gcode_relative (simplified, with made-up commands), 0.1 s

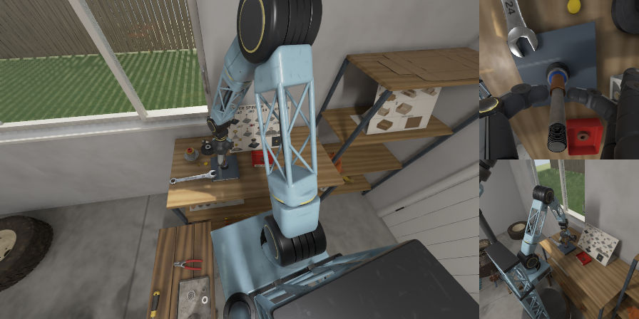R 577 82 104, 1 0 -100, 90 -43 1, 25, tips 0 -27 158, 30 105 173, 0 21 160, -30 96 176. Camera 11 179 854, 57 -20 -80, -33 -94 0

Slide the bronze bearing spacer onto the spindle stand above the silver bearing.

G91 G1 X-0.1 Y0.0 Z7.7 A0.0 B0.0 C0.0 S43.0
M100 (index) 0.0 2.1 -1.4
M100 (ring) 0.0 2.5 -2.0
